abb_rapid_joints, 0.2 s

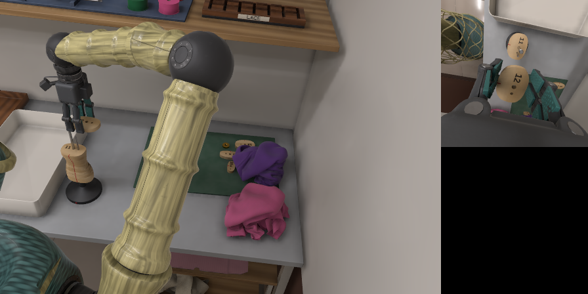R joints 145 14 55 105 -39 -69 -25, 613 76 333, 0 0 -100, 100 -4 0, 56. Torso joints 561. Base. Camera -204 -415 1058, 74 6 -67, 15 -99 8
MoveAbsJ [144.6,13.9,54.7,104.5,-39.1,-68.7,-25.2], vmax, fine, tool0;
g_MoveTo 56.4;
Set_torso [561.5];
Set_base [0.0,0.0,0.0];

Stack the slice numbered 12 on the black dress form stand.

MoveAbsJ [144.1,10.7,55.7,102.3,-37.9,-68.4,-24.3], vmax, fine, tool0;
g_MoveTo 46.7;
